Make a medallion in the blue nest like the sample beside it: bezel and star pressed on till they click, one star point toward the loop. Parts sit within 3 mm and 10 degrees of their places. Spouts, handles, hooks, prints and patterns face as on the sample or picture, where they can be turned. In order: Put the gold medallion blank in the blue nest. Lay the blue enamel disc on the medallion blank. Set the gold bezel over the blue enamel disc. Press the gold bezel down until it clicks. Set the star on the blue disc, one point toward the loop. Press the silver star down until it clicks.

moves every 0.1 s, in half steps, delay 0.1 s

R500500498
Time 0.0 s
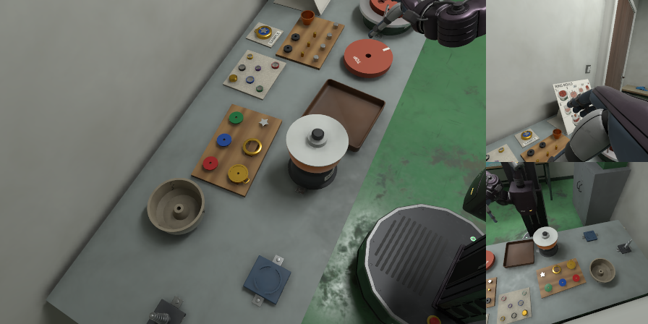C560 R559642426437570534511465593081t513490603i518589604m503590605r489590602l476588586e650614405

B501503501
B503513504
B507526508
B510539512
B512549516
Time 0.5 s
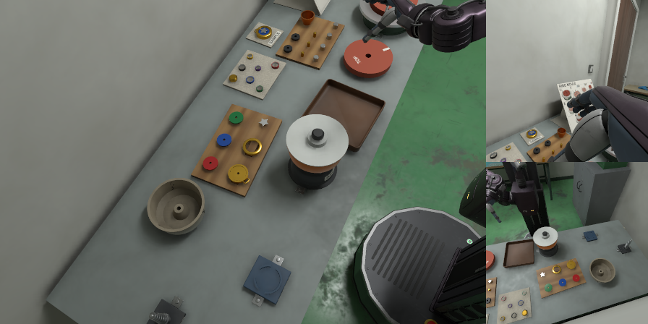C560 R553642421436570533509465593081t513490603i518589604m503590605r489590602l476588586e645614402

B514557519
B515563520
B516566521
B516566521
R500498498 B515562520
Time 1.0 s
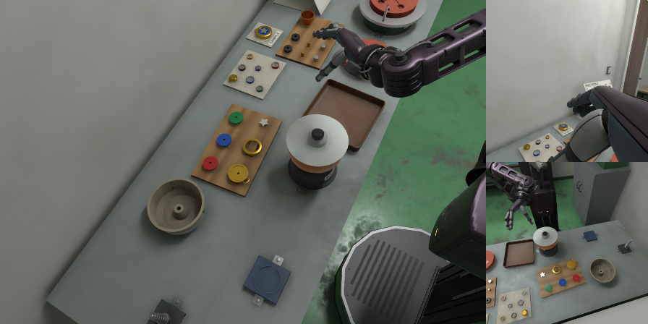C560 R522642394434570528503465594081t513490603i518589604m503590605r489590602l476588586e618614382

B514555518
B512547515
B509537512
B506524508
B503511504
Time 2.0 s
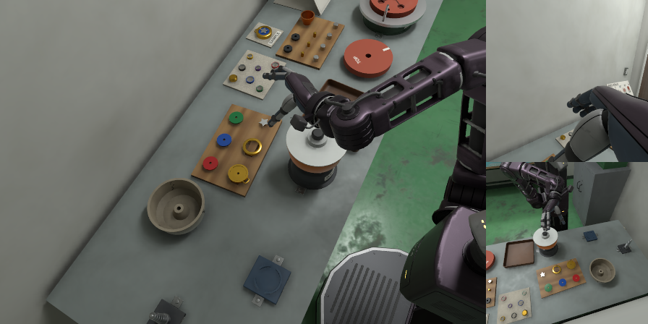C560 R498642369433570524498465594081t513490603i518589604m503590605r489590602l476588586e591614360

hold
hold
R500496498
R500484498e500486500
R500468498e500468500
R499452496e500454500
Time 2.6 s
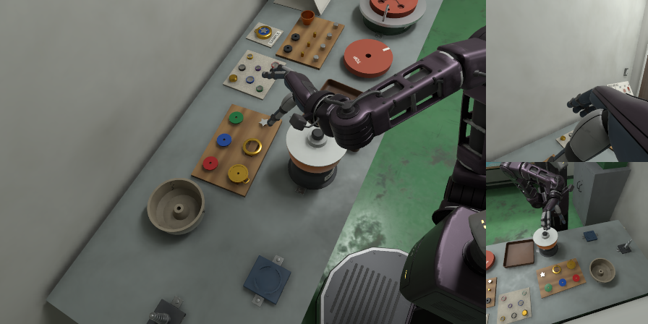C560 R498640369433570524497465594081t513490603i518589604m503590605r489590602l476588586e591613360

R499444496e500452500
R499446496e500452500
R500450498e500452500
R500452498e500452500
R500458498e500454500
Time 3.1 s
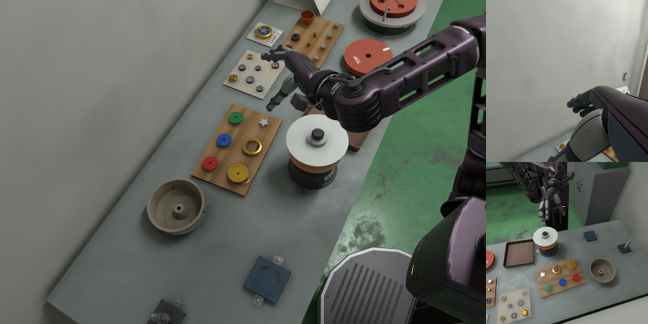C560 R498627369433570524497465594081t513490603i518589604m503590605r489590602l476588586e591601360

R500468498e498458500
hold
hold
hold
hold
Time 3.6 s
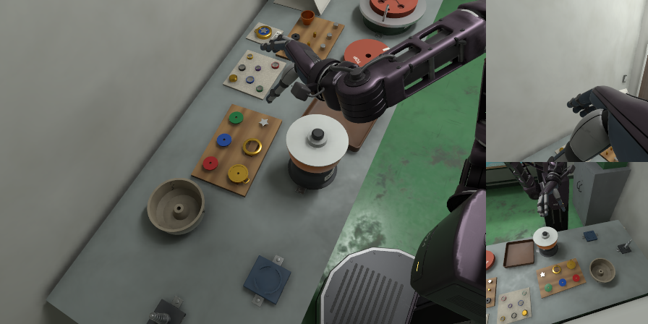C560 R498622369433570524497465594081t513490603i518589604m503590605r489590602l476588586e591594360

R499498496
hold
Rm500498500
Ri498500500m500483498r500489501l500497502
Ri496500500m500460486r500467495l501480506
Ri496500500m501452466r501448473l505453495
Ri497500500m502466461r502456458l506449471
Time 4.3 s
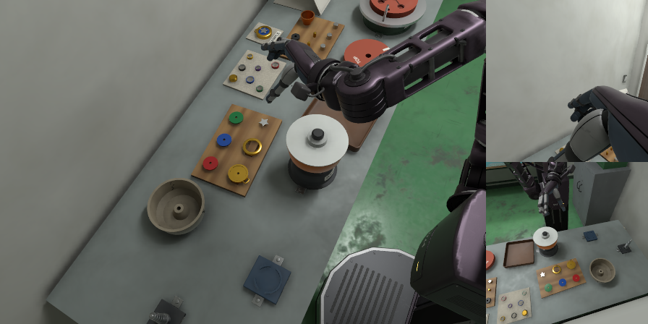C560 R498622369433570524497465594072t513490603i515589604m503560598r489567601l477575591e591594360

Rm502486471r502478460l504467461
Rr501496478l501491470
Rl500500489
Rt500502501i500498501m500500499r500500497l500501495
R491510493498504498500t500510502i500490502
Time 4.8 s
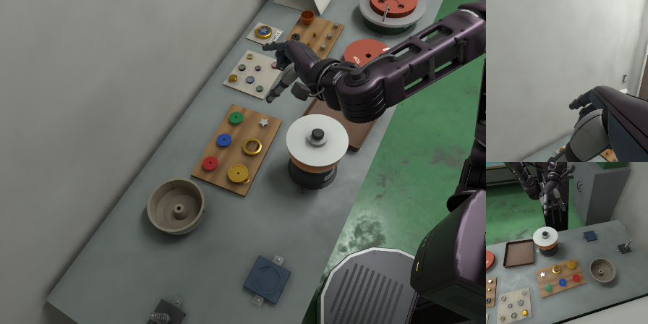C560 R498622369433570524497465594061t513489603i513589604m506537563r492534557l482532553e591594360

R480528487491512495500t500516504i500484504m500500499r500500498l501500498
R469556482487518492500t500504500i500496500m499500500r500500499
R467582482485520492500t500500499i500502498m499500500r500500501
R470600484485522492500t500497499i500505498m500500501r500500501e427516480
R474608487485522492500i500504498e425522480
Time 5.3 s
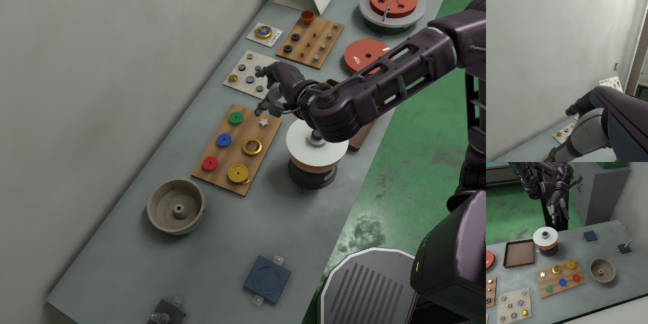C560 R493634366439575525507473596046t513498606i513577607m505537562r492534555l482533550e581595357

R476608485487520492500t500501499i500504498e429520467
R478608487487520492500t500502499i500504498e431524467
R480608489487520492500t500506501i500499500m500500499e430532475
R480610489485520492500t501528499i501476499m500500497r500500498l500500498e428544490
R481612491485520492500t500499500i500504498m500500499r500500499l500500499e429554496
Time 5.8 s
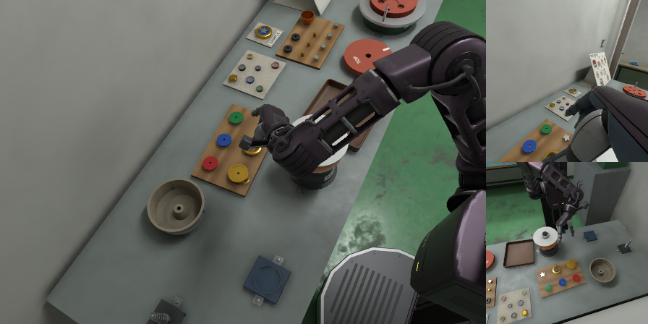C560 R488662363449582526523484596041t513502605i513575608m505537562r492534556l483533550e563601350

R479612491485518492500m500500501r500500501e429568512
R481612491485518492500t499489499i499511498r500500501l500500501e430576520
R481612493485520492500m500500501
R483608492485522492500t500497500i500501500
R483602492487522492500t500497500
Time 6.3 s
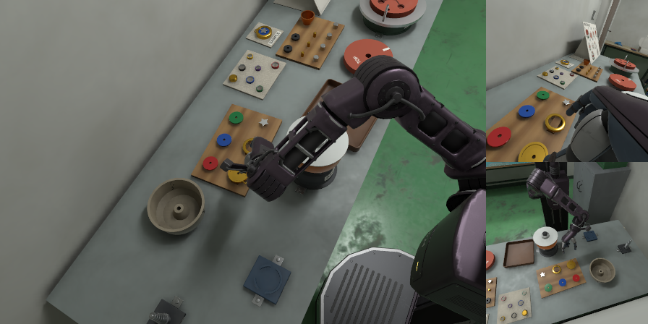C560 R483690362460589523539494592040t513503605i513575606m505537563r492534556l482533550e546617352

R485584494487518492500e459566494
R488562498487516494500e471550492
R494534499492510497500e485526494
hold
R502502498
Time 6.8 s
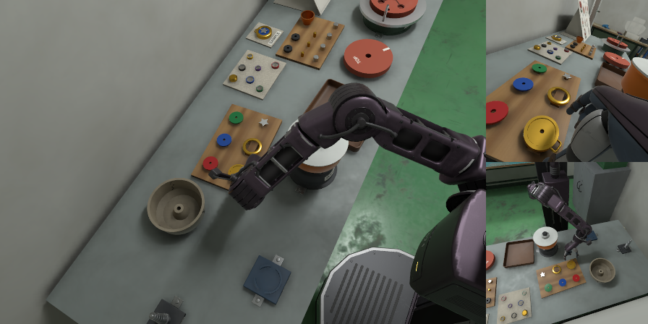C560 R480707361468593519551500586045t513500605i513578606m505537563r492534556l482533550e536632351

R502498500500500500500
hold
R498500502
R489510510
R482522517
R477532521
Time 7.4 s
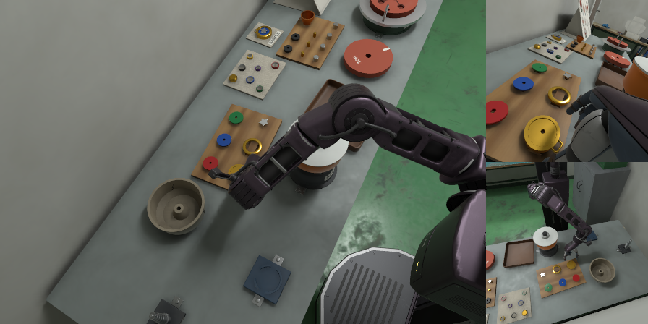C560 R479707362468593519551500586045t513500605i513578606m505537563r492534556l482533550e536633351

R479534521e487544512
R486532514e489540512
R495526507e493530511
R500514500e496514503
hold
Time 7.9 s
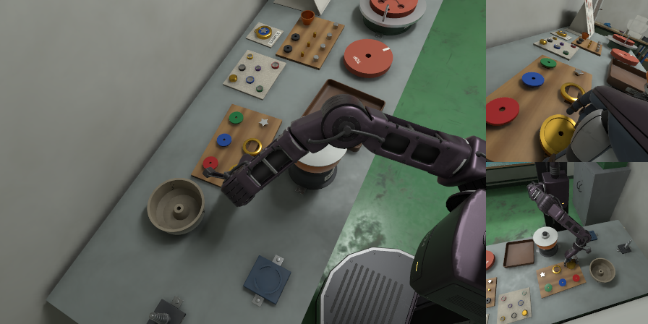C560 R475715366468593519551500586045t513500605i513578606m505537563r492534556l482533550e533643353

hold
hold
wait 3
R504498497
hold
R502498498
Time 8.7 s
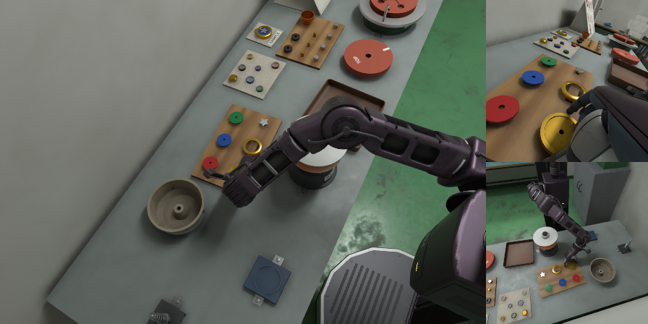C560 R475716366468593519551500586045t513500605i513578606m505537563r492534556l482533550e533643353

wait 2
Rt500501500
Rt500510500i500490500
hold
Rt500510500i500491500
Rt500499500i500502500
Rt500504500i500496500m500500498r500500499l500500499
Rt501509500i501490500m500500497r500500497l501500498
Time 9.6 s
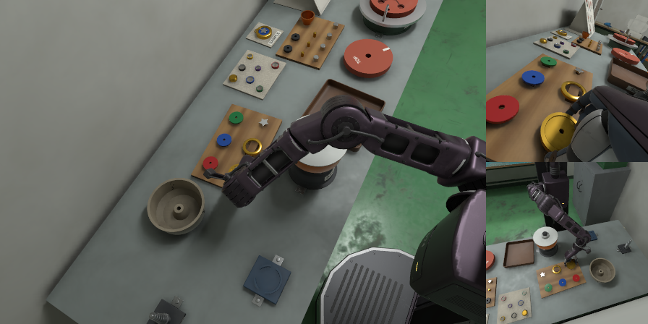C560 R475716366468593519551500586036t513506605i513573606m505537562r492534556l482533550e533643353

Rt501511499i501488499
Rt501512499i501487499m500500497l501500498
R502492498500496500500t501513499m500500497r500500498l500500498
R502482498500486498500t501514499i501487499r500500498l500500498e511488519
R505476495500476498500m500500497r500500498l500500498e519482534
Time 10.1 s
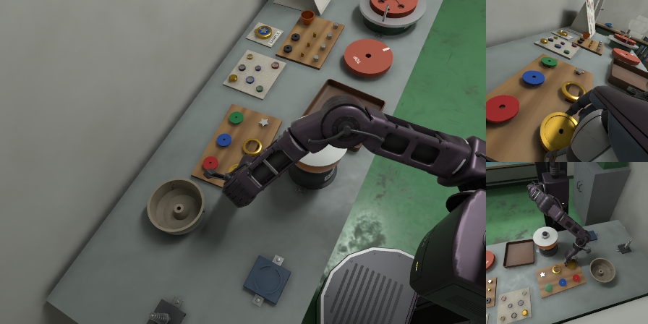C560 R475715366467593518549500587034t513507605i513570606m505537558r492533552l483533547e533643353

R507478493500466498500r500500498l500500498e524478539
R508482487500460500500e525472533
R508484483500458500500m500500498r500500498l500501498
R509486479500460498500
R511490476500460498500
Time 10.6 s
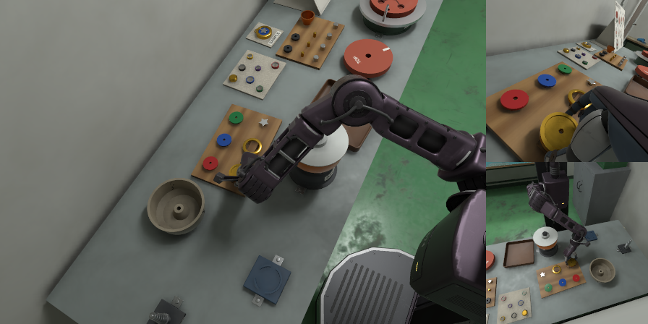C560 R476711363464593508521500598034t513507605i513570606m505537555r492533549l482533544e538637361

R511490474500458498500m500501499r500501499l500501499
R513492474498458498500e522490531
R512492472500460498500e523496533
R512494472500462498500e521504535
R510494470500460498500m500500499r499501499l500501500e519508534
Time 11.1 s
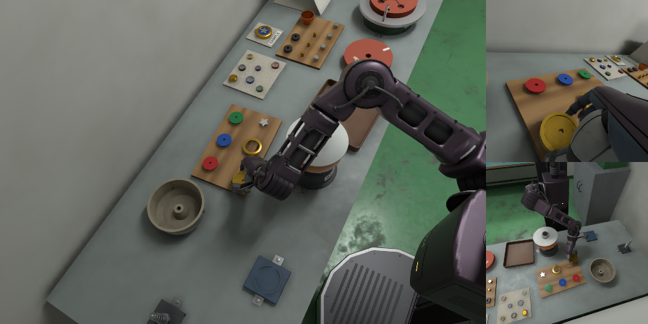C560 R479709357466594495486500599034t513507605i513570606m505538553r492534548l482534543e544633368

R512496468500458498500e518506532
R512496468502458498500
R510496466502460498500
R510496466500460498500
R510496466500460498500e518512528
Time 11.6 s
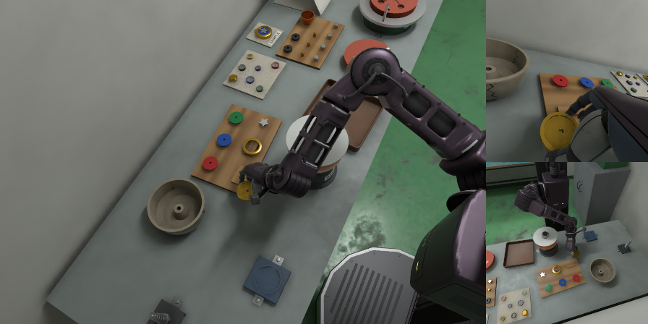C560 R482708349471595485453500588034t513507605i513570606m505538552r491535547l482535543e548633374

R510496468500460500500e516516526
R510498466500460500500
R509498464502458500500
R509498462502458498500
R509498462502458498500
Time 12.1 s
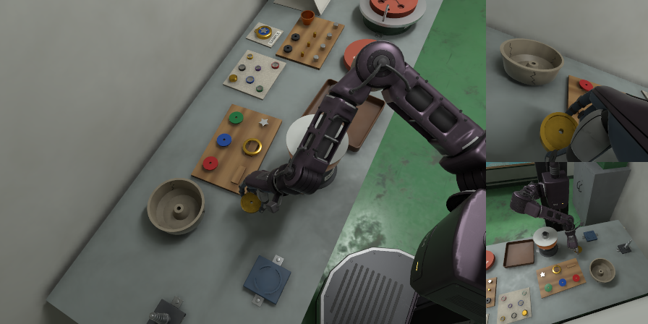C560 R484708341479595477425500566034t513507605i513570606m505538552r491535547l482535543e551635379

R507498463500460498500
R507500463502460500500e504496501
R507500463502460500500e502494498
R507500463502460500500e502494500
R507498463502460500500e499494496
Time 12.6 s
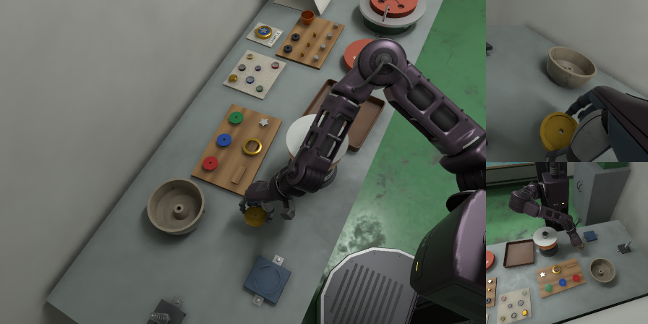C560 R486708332489595472407500536034t513507605i513570606m505538552r491535547l482535543e552635380

R505500463502458500500e497492492
R505500463502458500500e494490489
R505500461502458500500e492488485
R507500461500458500500e491484479
R505500463500460500500e489488479
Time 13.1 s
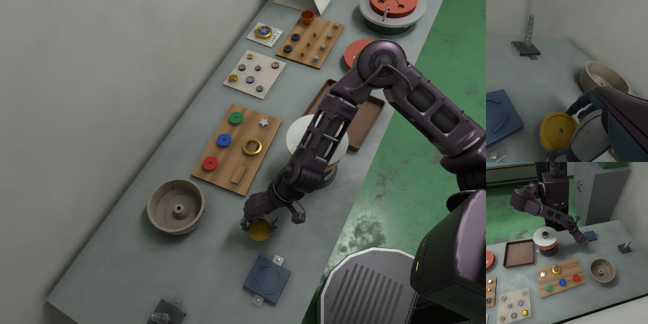C560 R488709323500596472400500501034t513507605i513570606m505538552r491535547l482535543e551633378

R505500463502460500500e488498484
R503500463502460500500e486506488
R503502461502458500500e485514492
R503500463502460502500e486532504
R505502463502460502500e486550514
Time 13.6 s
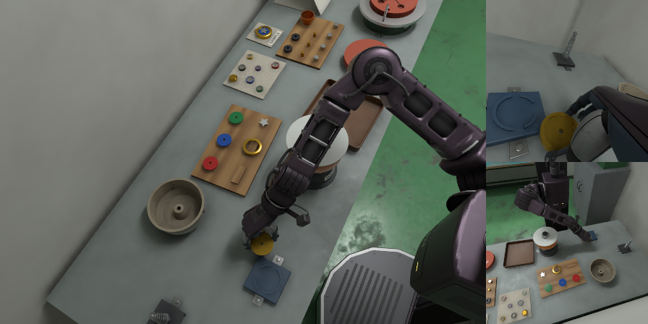C560 R489709314509596475405500467034t513507605i513570606m505538552r491535547l482535543e548632374

R503502465502458502500e484560514
R501502466502458502500
R503502465502458502500
R503502465500458502500
R501502466500458502500
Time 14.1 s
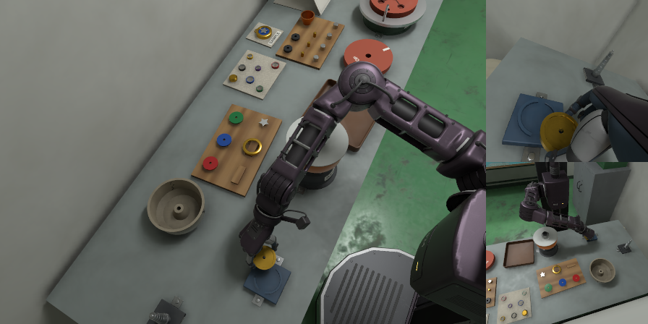C560 R490710306516597481422500437034t513507605i513570606m505538552r491535547l482535543e544646376

R502502467500458502500
R502504469502458502500
R500504472502458502500
R500504472502460502500
R501504476500460502500
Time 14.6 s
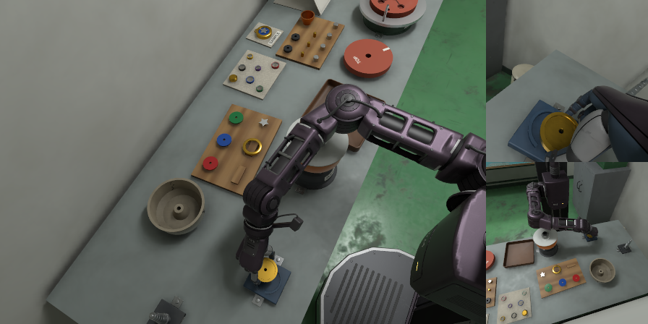C560 R490711299521597488450500414034t513507605i513570606m505538552r491535547l482535543e539658372

R502504482500462502500e482518468
R500504488500466502500
R501502492500478502500
Rt502514499i500487499r500501499
hold
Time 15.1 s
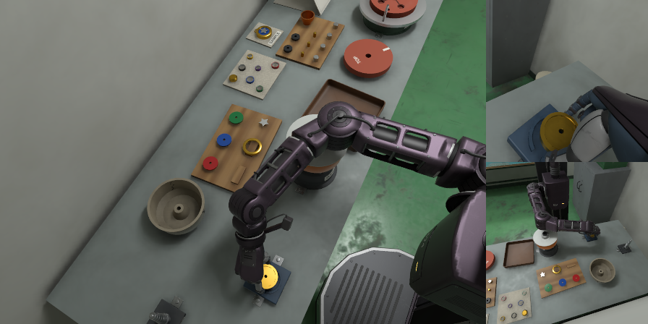C560 R490712296522597494474499403034t513507605i513570606m505538552r491535547l482535543e534663365

R502498500502500500500
hold
hold
R500500498
hold
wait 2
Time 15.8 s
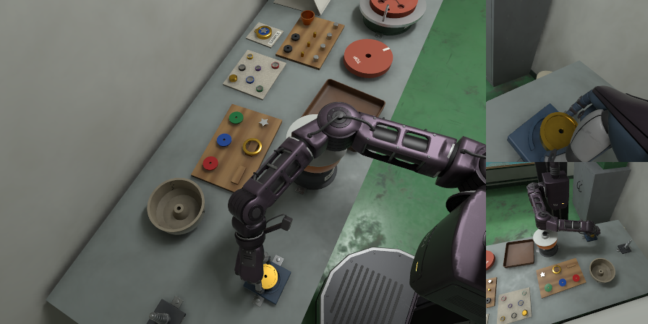C560 R490712296522597494474500403034t514507605i512570606m505538552r491536547l482535543e534663364

Rt499514499
hold
hold
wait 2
R502500498e500496500
Re500490498
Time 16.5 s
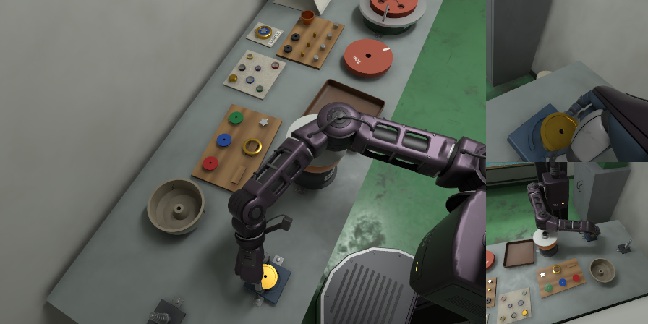C560 R490712296522597494474500403034t512507605i512570606m505538552r491536547l482535543e534663364

Re500488498
Re500486498
Re499484496
Re499482496
Re499482496
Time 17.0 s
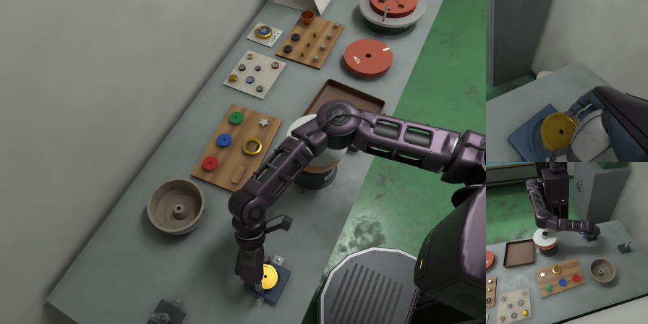C560 R490712296522597494474500403034t512507605i512571606m505538552r491536547l482535543e534660364

Re499484496
Re501486496
Re501486496
R500496500e502488498
Re502492500
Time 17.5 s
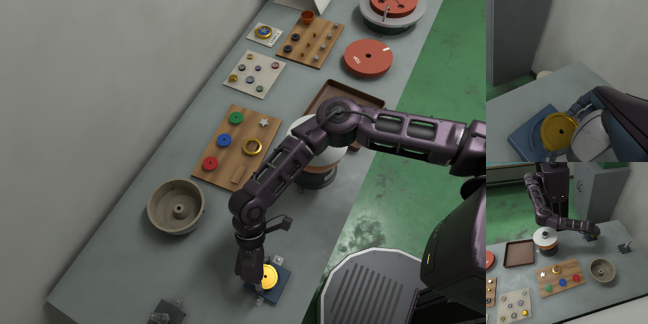C560 R490712296522597494474500403034t512507605i512570606m505538552r491536547l482535543e534656362

hold
R502498498
hold
hold
hold
R504506497501496510500
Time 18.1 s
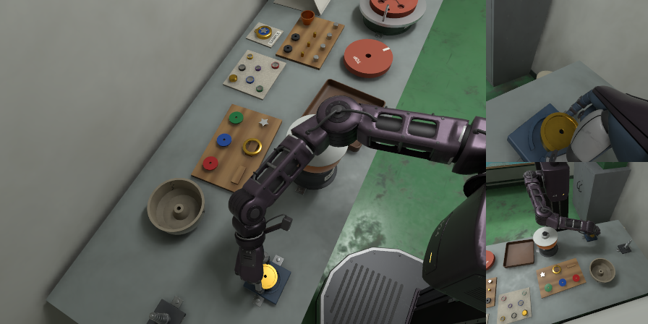C560 R490712296522597494474500403034t512507605i512570606m505538552r491536547l482535543e534656362

R505512495502492518500
R507514495
R506510497501498506500
R506506497
R508502497
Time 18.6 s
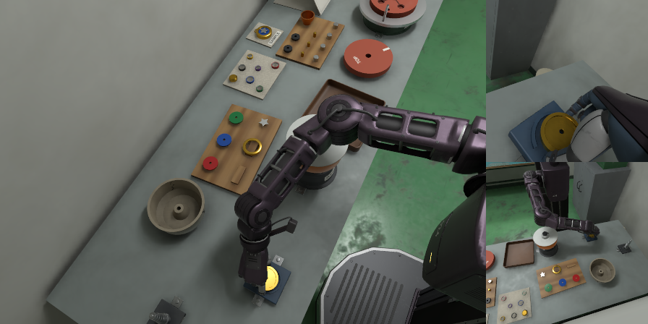C560 R491715295514599496478499403034t512507605i512570606m505538552r491536547l482535543e535656364

R510500497
R510500497
hold
hold
hold
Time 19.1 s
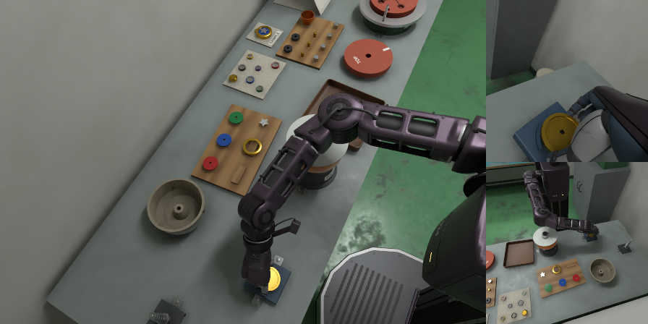C560 R492715295514599496477499403034t511507605i512570606m505538552r491536547l482535543e535656364

Rt502512499i502488499
Rt502506501i501496501m500500502r500500501
R502500498t502496501i501506501m500499505l500499501
Rt501487500i500516499r500499505l501498502
Rt501488499m500499507r500497505l501498505
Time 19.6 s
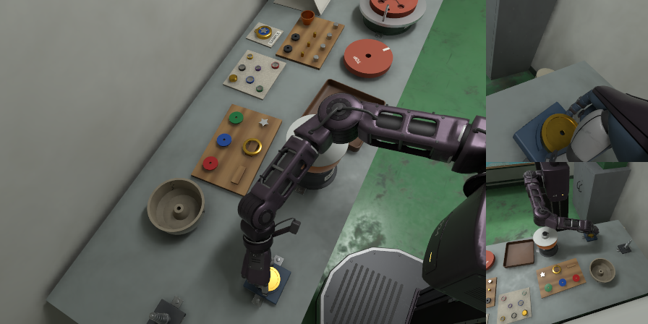C560 R493715295514599496478499403038t512505605i513574607m505537555r491536548l481535544e535656364

Rt500487497i500512497m500500505r500499506l500499503
Rt500493498m500500505
Rt500495499r500501503l500500501
Rm500500501r500500502
Rl500500501
Rl500500501
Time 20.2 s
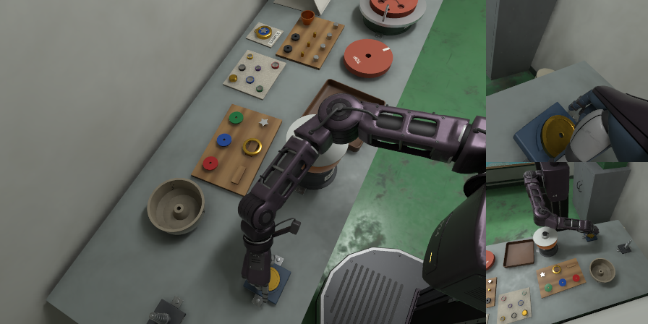C560 R493715295514599496478499403060t513489603i513587605m505536562r492534555l482533548e535656364

R502492500t500508501i499492499l501500502
R502480500t500512497i500488493
R501468504500510500500t500512494i500487490
R498462512500524498500t500512488
R494464529499536496500t500504493i500497494e517456536
R492468545499540496500t500504495i500499498e522454541
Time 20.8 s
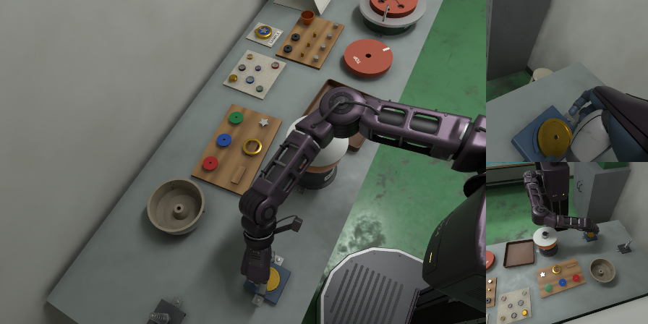C560 R492710296514599495471499404038t513504598i513572596m505536562r492534556l482533550e536652367

R490476558497540496500t500503500i500496499m500500499r500500499e526462545
R489480564497540496500t500502498i500499499m500501500
R485486571497540494500t500502500i500498500m500500499
R484486575497540496500t500505500i501496499m500500498r500500498l500500498
R485490579497540496500t500499499i500501499m500500501r500500501l500499500
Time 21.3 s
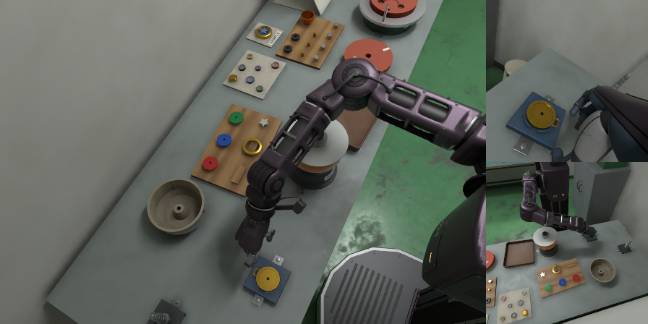C560 R489704310515598488440499420032t513509593i513569593m505537562r492534555l482533550e543644378

R485492583497540496500m500500501r500500501l500500501
R485494583497538496500e535482534
R483496583498538498500
R483496583496540499500
R483498583496540499500
